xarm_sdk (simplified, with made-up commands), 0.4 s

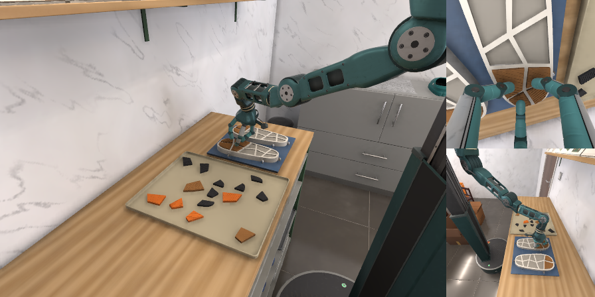R 456 -421 55, 29 3 -96, 84 47 27, 38, tips 0 -21 148, 27 15 153, -27 15 153. Base. Camera 416 602 622, 9 -85 -51, -99 -11 1
arm.set_servo_cartesian([456.5, -421.2, 55.2, 164.4, 6.0, 117.3])
arm.set_gripper_position(221)
arm.move_thumb(0.0, -20.8, 147.8)
arm.move_index(26.8, 15.5, 152.5)
arm.move_middle(-26.5, 15.3, 152.8)
base.move(0.0, 0.0, 0.0)

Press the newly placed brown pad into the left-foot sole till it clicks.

arm.set_servo_cartesian([458.6, -419.9, 54.7, 163.3, 5.6, 117.3])
arm.set_gripper_position(326)
arm.move_thumb(0.0, -49.2, 156.9)
arm.move_index(26.9, 15.2, 152.6)
arm.move_middle(-26.3, 15.5, 152.9)
base.move(0.2, 0.0, 0.1)
